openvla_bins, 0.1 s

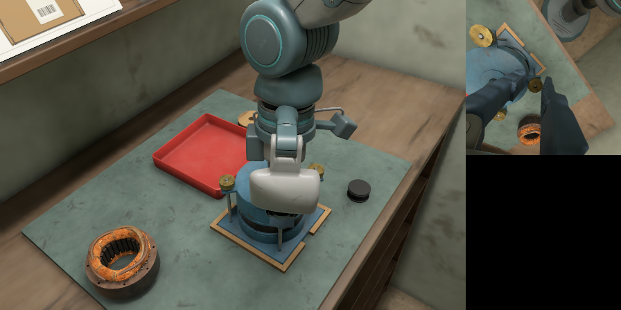R 66 82 537, 4 83 56, -11 56 -82, 31. Camera 545, -6 -74 -66

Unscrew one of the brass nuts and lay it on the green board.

128 128 128 128 128 128 0
